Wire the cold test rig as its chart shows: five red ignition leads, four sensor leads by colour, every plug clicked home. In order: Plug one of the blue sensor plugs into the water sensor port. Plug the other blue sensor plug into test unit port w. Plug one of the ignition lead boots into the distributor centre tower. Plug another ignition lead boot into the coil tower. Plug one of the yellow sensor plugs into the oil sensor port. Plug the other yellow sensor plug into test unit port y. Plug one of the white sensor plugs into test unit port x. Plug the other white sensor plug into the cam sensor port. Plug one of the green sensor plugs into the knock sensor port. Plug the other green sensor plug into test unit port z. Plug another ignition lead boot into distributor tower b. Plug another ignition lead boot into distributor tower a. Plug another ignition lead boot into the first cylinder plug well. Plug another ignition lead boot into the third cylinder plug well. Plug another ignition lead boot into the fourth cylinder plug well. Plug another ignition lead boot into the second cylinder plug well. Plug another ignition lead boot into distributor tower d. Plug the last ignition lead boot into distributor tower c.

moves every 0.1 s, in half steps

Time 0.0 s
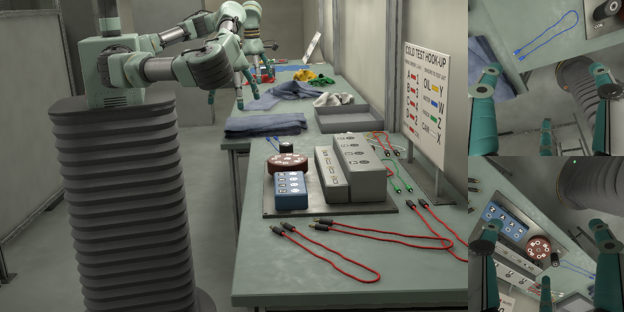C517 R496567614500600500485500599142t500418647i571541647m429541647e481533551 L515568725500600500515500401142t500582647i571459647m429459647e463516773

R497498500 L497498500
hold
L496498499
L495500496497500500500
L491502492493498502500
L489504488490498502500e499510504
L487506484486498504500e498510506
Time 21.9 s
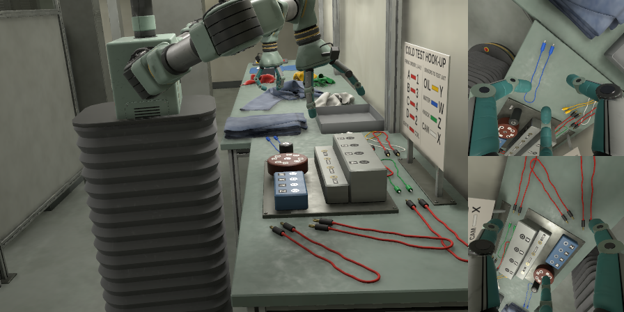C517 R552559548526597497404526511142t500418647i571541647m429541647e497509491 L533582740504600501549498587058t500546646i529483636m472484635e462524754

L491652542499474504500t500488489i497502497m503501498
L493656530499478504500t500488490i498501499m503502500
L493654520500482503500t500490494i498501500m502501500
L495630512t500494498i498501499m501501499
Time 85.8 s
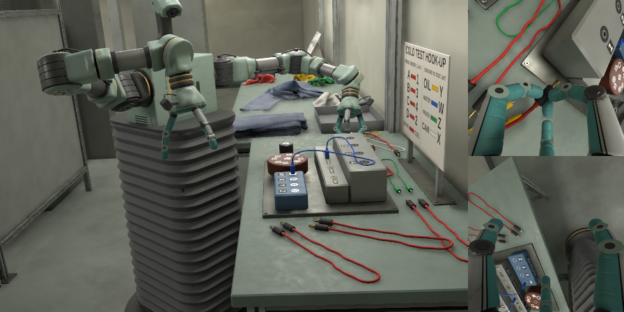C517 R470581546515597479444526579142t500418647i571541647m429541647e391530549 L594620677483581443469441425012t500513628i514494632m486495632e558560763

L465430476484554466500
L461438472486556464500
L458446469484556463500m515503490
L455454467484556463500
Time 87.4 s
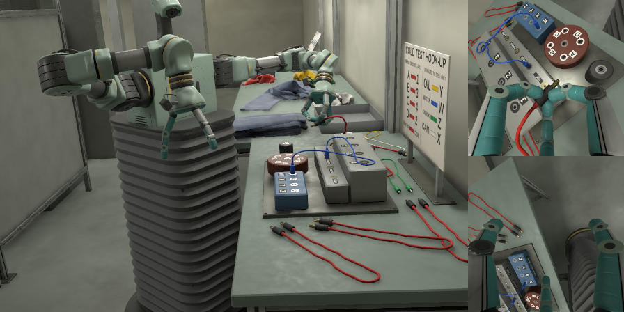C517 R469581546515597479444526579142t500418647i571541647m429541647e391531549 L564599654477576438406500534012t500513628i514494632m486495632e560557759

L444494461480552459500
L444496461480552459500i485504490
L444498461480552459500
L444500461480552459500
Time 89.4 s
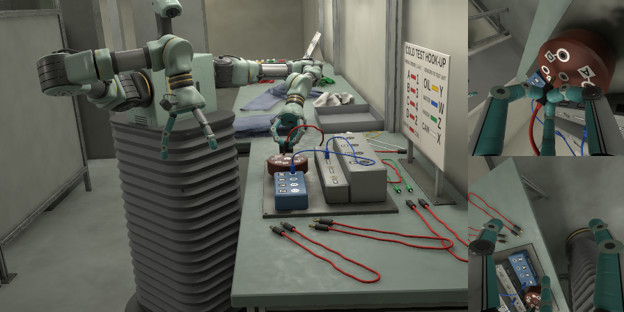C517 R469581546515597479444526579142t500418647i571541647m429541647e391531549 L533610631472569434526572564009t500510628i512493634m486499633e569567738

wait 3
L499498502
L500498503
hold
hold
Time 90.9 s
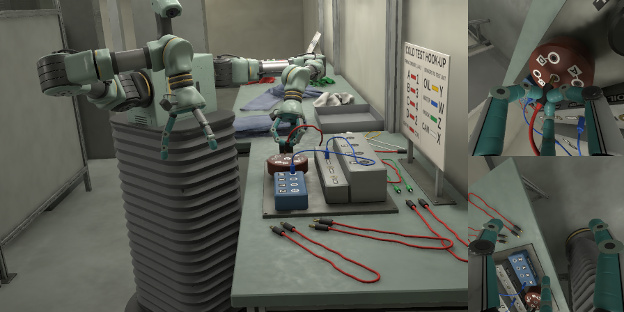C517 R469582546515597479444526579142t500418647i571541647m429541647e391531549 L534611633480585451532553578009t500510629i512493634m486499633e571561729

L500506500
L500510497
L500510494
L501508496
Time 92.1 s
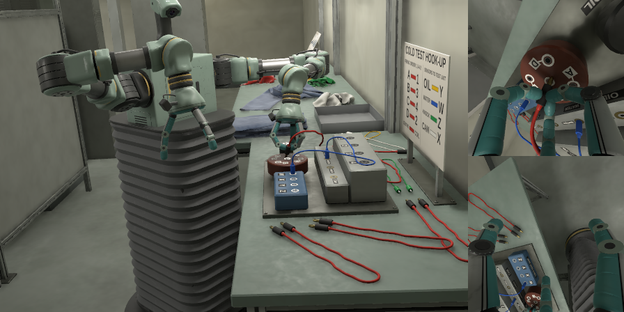C517 R469582546515597479444526579142t500418647i571541647m429541647e391531549 L535614633486593465535538586009t500508628i511491634m486499633e573558718

L495510509529500488500m516502490
L497508510522500493500t500499500i487510491m516502491
L497508510t500500501i488510492m515501492
L497508510507502498500i489509492
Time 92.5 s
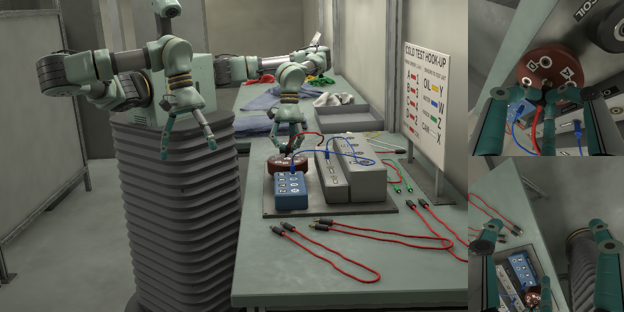C517 R469582546515597479444526579142t500418647i571541647m429541647e391531549 L535614633490596475536527589008t500508628i511491634m486500633e573553711

Lt500501501i490509493m514500493
Lm513500494
Lt500502502i491508494
L496504507t500499500i488510491m516501491
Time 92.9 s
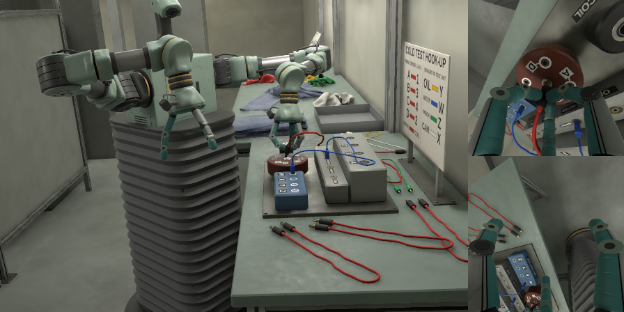C517 R469582546515597479444526579142t500418647i571541647m429541647e391531549 L535614633491596475537526589009t500509630i511491633m486500633e573553710

L496494507t500497498i486512489m518503489
L496486507i485512489m519503489
L498478506t500496497
L500476503m519502488
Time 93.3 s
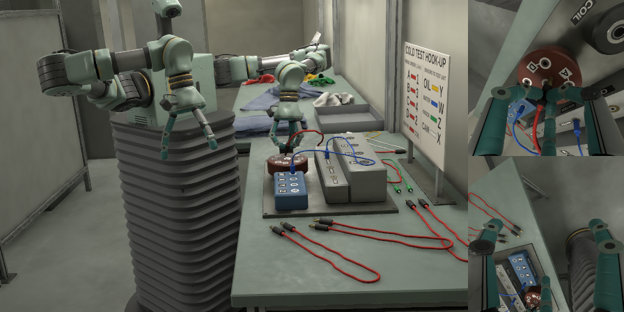C517 R469582546515597479444526579142t500418647i571541647m429541647e391531549 L534613634490597476537526589008t500509629i511492634m486501634e573551710

hold
Lt500495498
L499496502
hold
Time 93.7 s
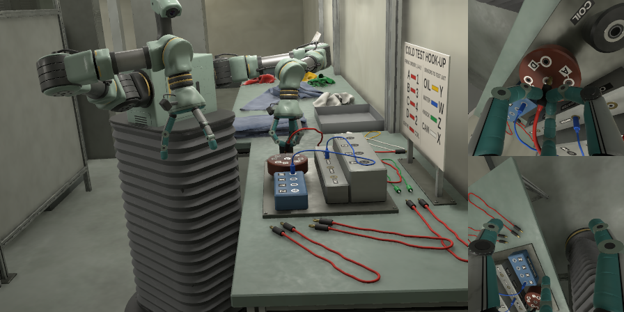C517 R469581546515597479444526579142t500418647i571541647m429541647e391531549 L534611634490597476537526589008t500509629i511492635m486502634e572550710

Lt500496498m518501489
L497496503500498500500t500497499i486510489m517500490
L499490510505492504500i487510490
L503482521512486508500m516500491
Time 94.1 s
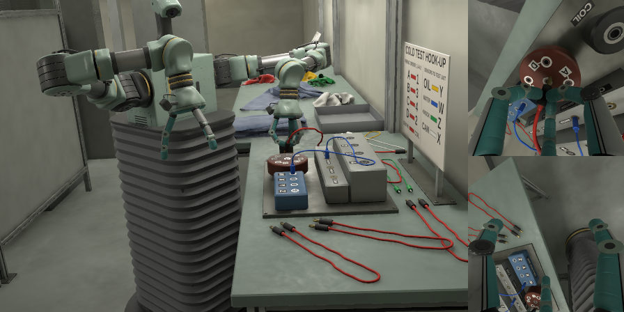C517 R469582546515597479444526579142t500418647i571541647m429541647e391531549 L534611635490597477535525590008t500509630i511491635m486502634e572550710

L508478546522474514500t500498499
L514476570533464517500i488509491m515499491
L516482592540456518500t500498500m515499492
L519488605543454518500t500499500i489508492m514499493
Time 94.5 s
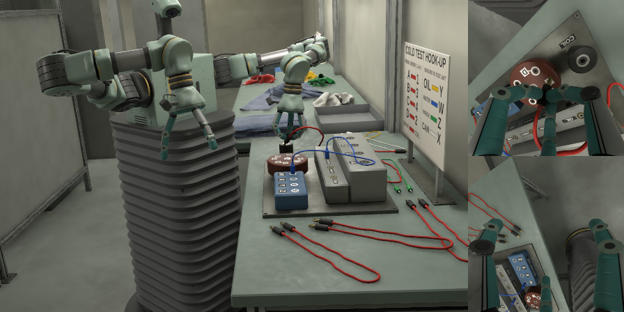C517 R469582546515597479444526579142t500418647i571541647m429541647e391531549 L536608644485598489518514597008t500509630i511492635m486502634e572545715

L521494612544454516500m514498493
L521500615544454513500i490508493m513498493
L521506617543454511500
L521512617546456508500t500500501i490507493m512498493
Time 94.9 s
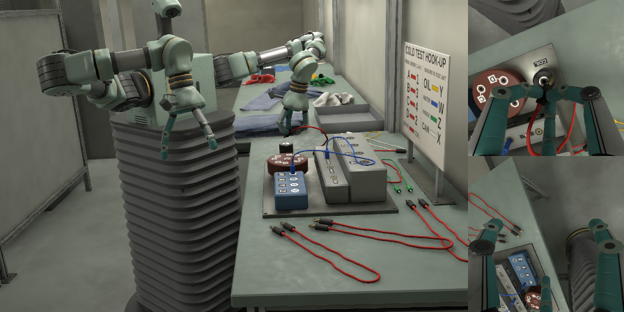C517 R469581546515597479444526579142t500418647i571541647m429541647e391531549 L539608665476597509489488599008t500509630i512493635m487501635e570542726

L521518617547456506500i490506493m511498494
L521522615547458503500
L521530612548458502500i490505494
L518540609548460499500
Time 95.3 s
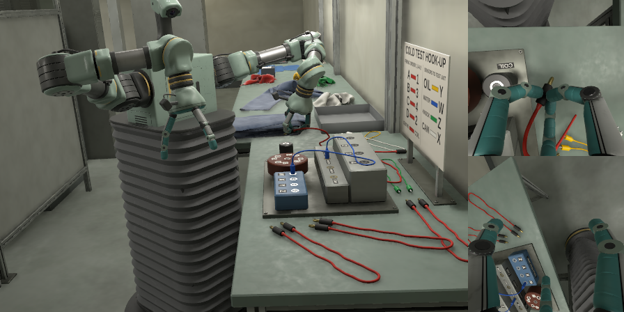C517 R469581546515597479444526579142t500418647i571541647m429541647e391531549 L542611681470592525470466589008t500509630i512493635m487501635e569542735

L517554601549460497500t500501501m510498495
L516568590548462496500i491504494
L513572566541470495500e508542494
L506566542529480496500
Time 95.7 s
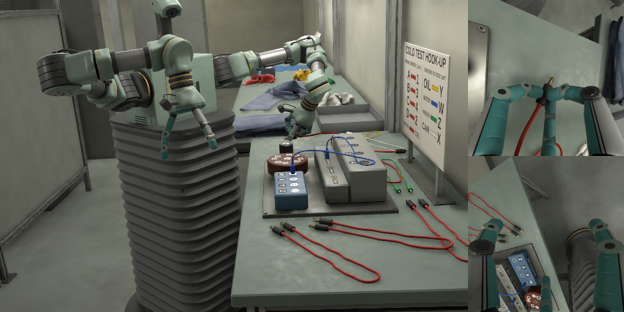C517 R469581546515597479444526579142t500418647i571541647m429541647e391531549 L545623698463582543451444566009t500510631i512493635m487501635e568546738

L502544520515490497500
hold
Lm509498495
Li491503495
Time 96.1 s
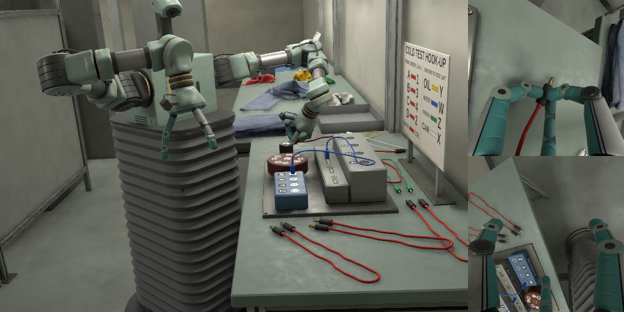C517 R469581546515597479444526579142t500418647i571541647m429541647e391531549 L545627699462581545448441562009t500510631i512493635m487501635e569550736

hold
L499498502t500499499m510499495
Lt500499500i491506494m511498495
hold
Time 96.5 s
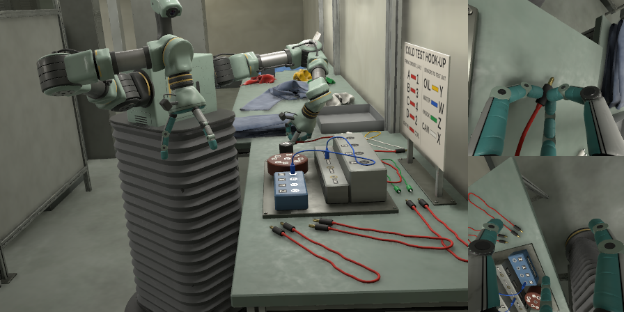C517 R469581546515597479444526579142t500418647i571541647m429541647e391531549 L545627699462581545448441562009t500510631i512493635m486501635e569550737

Lm512498494
Lm511498494
Li491505494
Lm511498495
Lm510498495
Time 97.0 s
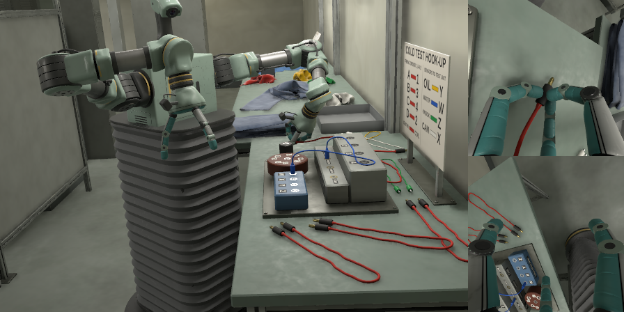C517 R469581546515597479444526579142t500418647i571541647m429541647e391531549 L545627699463581545448441562009t500510631i512493635m487500635e569550737

Lt500501500
L499504502i491504495
L499514502
L499524502t500499500i491505494m511498495
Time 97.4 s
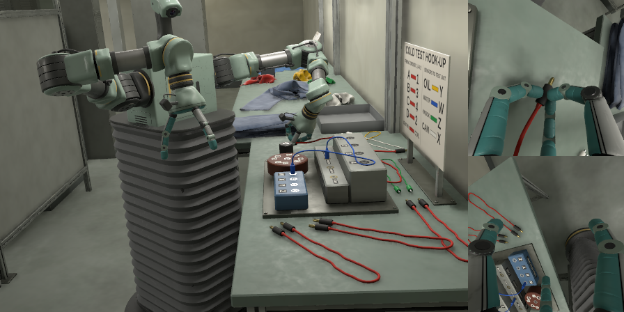C517 R469581546515597479444526579142t500418647i571541647m429541647e391531549 L545628699463581545448441562009t500510631i512493635m486501635e569550736

L497530500t500499502i496502497m505496498
L497532500i495502496m505495497
L497532500m506494496
L499526502t500510501i502499496m500490496
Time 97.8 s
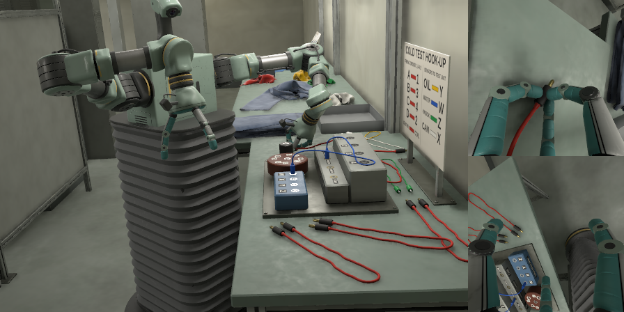C517 R469581546515597479444526579142t500418647i571541647m429541647e391531549 L545633699462581546449441562010t500510633i513493635m486497635e570553735

L499516502t500517501i507496495m494488495
Lt500512499i507495495m494488495
Lt500505499i506496498m494494499
Li503498501m497501502
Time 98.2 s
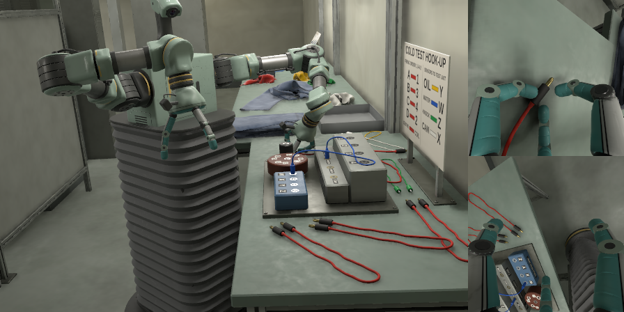C517 R469581546515597479444526579142t500418647i571541647m429541647e391531549 L545635699463581545449441562032t500524633i520488630m480484630e570554735

Li500500503m499504503
L499494502495498496500t500509501i508496503m492499503
L497486503486498488500t500512505i515492511m486493511
L497478503479500482500t500521513i520489514m481489514
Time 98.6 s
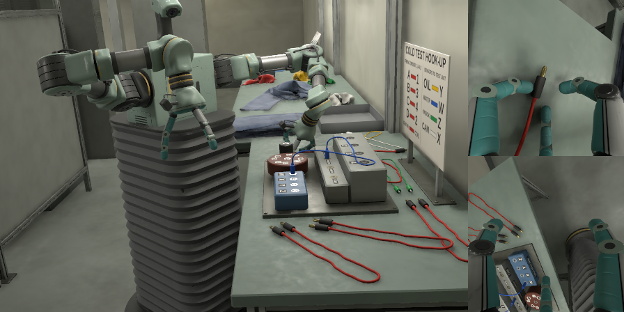C517 R469582546515597479444526579142t500418647i571541647m429541647e391531549 L545635699465584542446445564052t500533636i530483638m470483638e570554736

L495474503473500477500t500516512i515491511
L496476505471500475500i511492507m488492507
L496476505471500475500i507494503m491494503
L497478503476500482500i503497501m497498501
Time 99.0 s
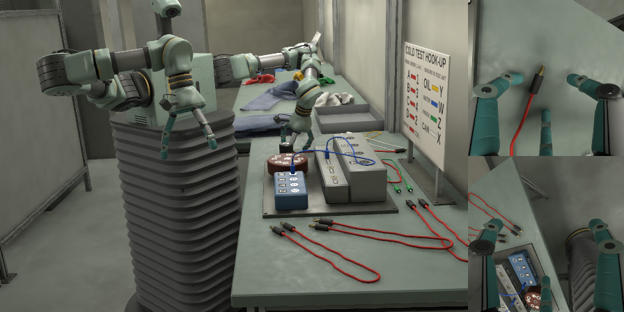C517 R469581546515597479444526579142t500418647i571541647m429541647e391531549 L545631699477593528440463571082t500547647i543475647m456475647e566553747

L497484500483500489500t500502500i499500500m501500500
L497478500i498501499m502501499
L499460502t500501500
L499438502
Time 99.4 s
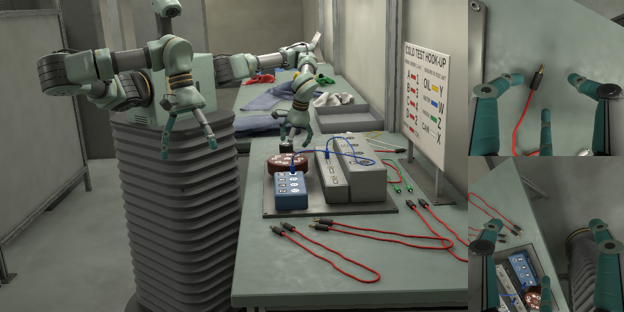C517 R469581546515597479444526579142t500418647i571541647m429541647e391531549 L545628699480595523439469573080t500548647i542476647m458476647e563553753

L499426502
L497434500
L497456500
hold
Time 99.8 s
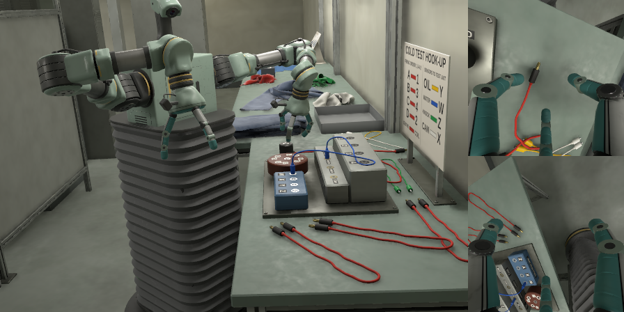C517 R469581546515597479444526579142t500418647i571541647m429541647e391531549 L545618699480595523439470573080t500548647i541476646m458476647e562550755

hold
L499498502
hold
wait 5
L497478500
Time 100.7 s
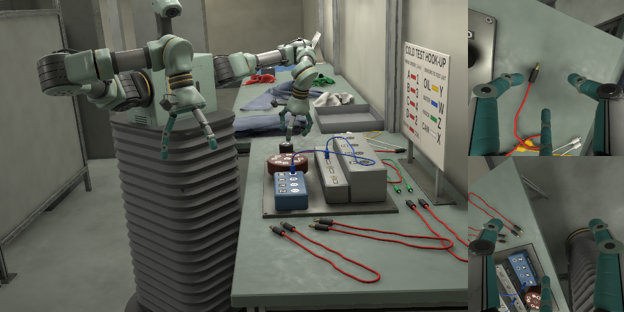C517 R469581546515597479444526579142t500418647i571541647m429541647e391531549 L545618699480595523439469573080t500548647i541476646m458476647e562549755

L498452499498502499500
L502414491495508496500
L508386481491514495500
L516372466487522494500
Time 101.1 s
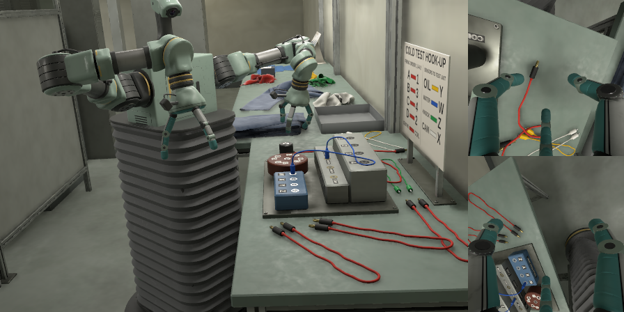C517 R469581546515597479444526579142t500418647i571541647m429541647e391531549 L546607698482596522441472576080t500548647i541476646m458476647e561545755

L523370451484526491500
L530382436481532489500
L535396425480534486500
L540414413479536485500
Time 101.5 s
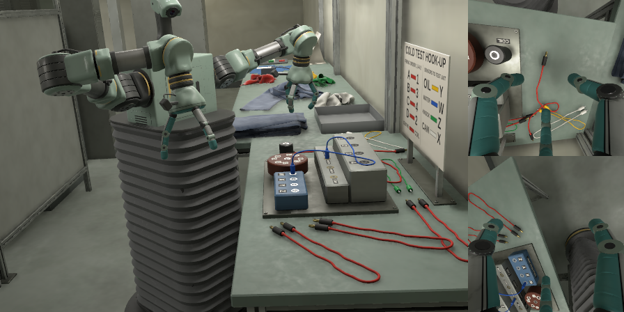C517 R469581546515597479444526579142t500418647i571541647m429541647e391531549 L551588689490599514453483587080t500548647i541476646m458476647e562536750

L543428406480538483500
L547442401479540482500
L548456400480542480500
L550470398480542478500
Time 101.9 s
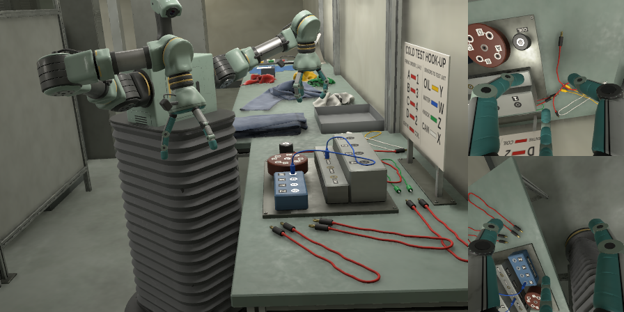C517 R469582546515597479444526579142t500418647i571541647m429541647e391531549 L559578673502600504472497596080t500548647i542476646m458476647e564529740

L550484398481542476500
L547498401481544476500
L544512408482544474500
L534524429485538477500
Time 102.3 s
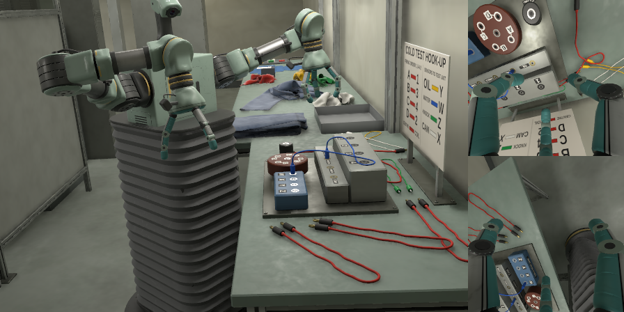C517 R469581546515597479444526579142t500418647i571541647m429541647e391531549 L567576658513599494493507599080t500548647i542476646m458476646e567531729

L523530454488528480500
L511524478
L504512493
hold
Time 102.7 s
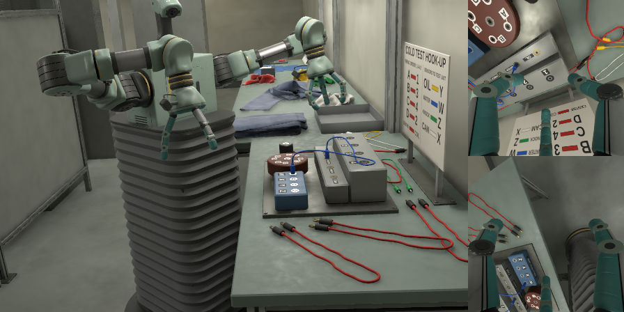C517 R469581546515597479444526579142t500418647i571541647m429541647e391531549 L571581650521597486509512599080t500548647i542476646m458476646e569536727

hold
hold
R499494502 L499494502
R499486502e506486500 L499486502e501490496
R499470502e506472500 L499470502e501474496
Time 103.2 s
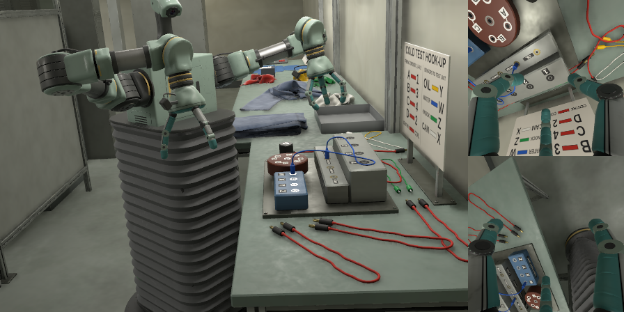C517 R469581546515597479444526579142t500418647i571541647m429541647e391530549 L571580649521597486509513599080t500548647i542476646m458476646e569536727

R499452502e506454500 L499452502e501458496
R499438502e506444500 L499438502e501444496
R497428503e504438501 L497428503e500438494
R499434502e506442500 L497434503e501440496
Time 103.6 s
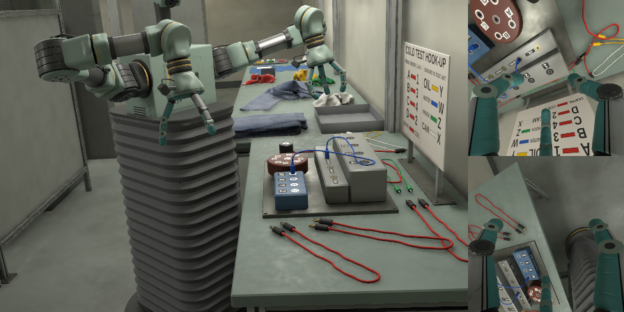C517 R469571546515597479444526579142t500418647i571541647m429541647e391522550 L571571649521597485509513599080t500548647i542476646m458476646e569528727

R499436502e506442500 L499436502e501442496
R499442502e504444498 L497442500e501444496
R499442502e504444498 L497442500e501444496
R499440502e504444498 L497440500e501444496
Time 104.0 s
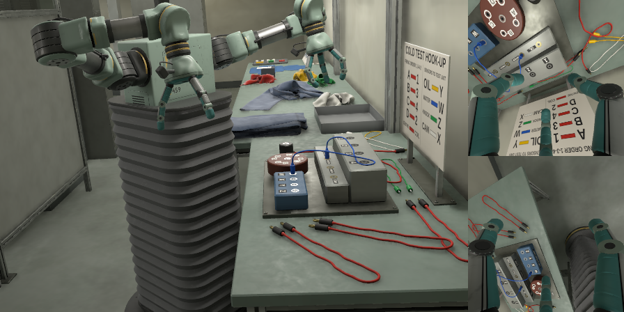C517 R469562546515597479444526579142t500418647i571541647m429541647e391512550 L571561649521597485509513599080t500548647i542476646m458476646e569518727

R497442503e504444498 L497442503e501446496
R497440503e504444498 L497440503e501444496
R497440503e504442498 L497440503e501444496
R499440502e504444498 L499442502e501444496
